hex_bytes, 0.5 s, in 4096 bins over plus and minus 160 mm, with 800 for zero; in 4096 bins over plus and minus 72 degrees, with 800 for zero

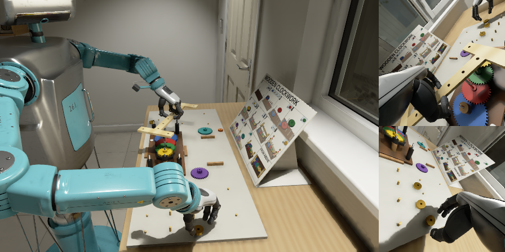R 22 513 465, 0 100 0, 72 0 69, 40, tips 15 20 124, 24 74 125, 7 74 126. L -78 447 945, 0 100 0, -93 0 36, 11, tips 17 -29 106, 18 -64 108, 7 -45 63. Base. Camera 564, 0 45 89, 100 1 0

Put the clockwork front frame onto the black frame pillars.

800800800800800800958800800800800800800800800800B0D7AF8378038015F2FFF800800800800800800800800800800800800
